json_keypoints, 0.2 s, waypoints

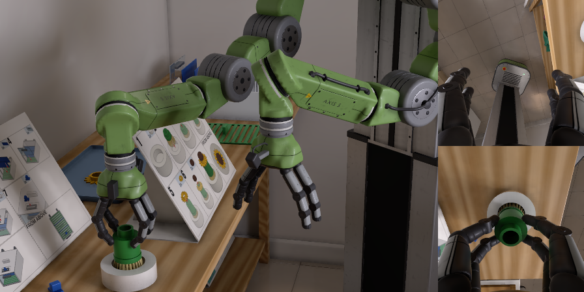R 603 -101 96, 1 0 -100, -60 80 0, 34, tips 19 -25 145, 18 25 145, -18 24 145, -18 -25 145. L 413 133 181, 0 0 -100, 29 -96 0, 126, tips 18 74 147, 18 -74 147, -18 -74 147, -18 74 147. Base. Camera 1227 1058 757, -56 -75 -34, -80 60 -3
{"right": {"points": [601.9, -101.4, 215.8, 618.8, -122.8, 95.9, 586.4, -80.0, 95.7], "thumb": [18.8, -24.8, 145.3], "index": [18.4, 24.9, 145.4], "middle": [-18.4, 24.0, 145.5], "ring": [-18.4, -24.6, 145.4]}, "left": {"points": [412.4, 133.6, 301.3, 433.7, 63.4, 181.5, 391.6, 203.3, 181.1], "thumb": [18.4, 74.0, 146.6], "index": [18.4, -74.1, 146.5], "middle": [-18.4, -74.1, 146.5], "ring": [-18.4, 74.1, 146.5]}, "base": [0.0, 0.0, 0.000]}

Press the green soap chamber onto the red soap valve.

{"right": {"points": [600.6, -99.3, 199.8, 612.7, -116.0, 80.0, 589.4, -84.5, 79.7], "thumb": [17.8, 1.6, 134.2], "index": [20.4, -14.4, 125.3], "middle": [-14.9, -14.1, 126.5], "ring": [-14.9, 14.4, 126.4]}, "left": {"points": [411.7, 133.2, 301.5, 433.1, 62.7, 181.8, 390.9, 202.6, 181.2]}, "base": [0.2, 0.3, 0.000]}
